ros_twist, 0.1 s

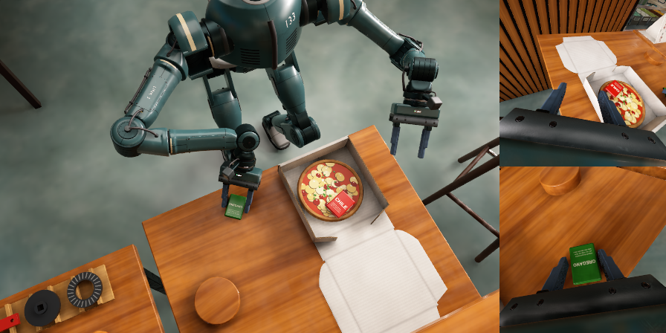R 477 -264 17, 55 -43 -71, -62 -78 -1, 56. L 566 193 156, 71 -44 -55, -52 -85 1, 60. Base. Camera 841 -332 1189, -36 12 -92, 39 92 -3

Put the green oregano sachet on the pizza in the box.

right_twist: {linear: {x: 0.000, y: 0.003, z: -0.001}, angular: {x: 0.00, y: 0.00, z: 0.00}}
right_gripper: {position: 0.053}
left_twist: {linear: {x: 0.000, y: 0.000, z: 0.000}, angular: {x: 0.00, y: 0.00, z: 0.00}}
left_gripper: {position: 0.060}
cmd_vel: {linear: {x: 0.000, y: 0.000}, angular: {z: 0.00}}
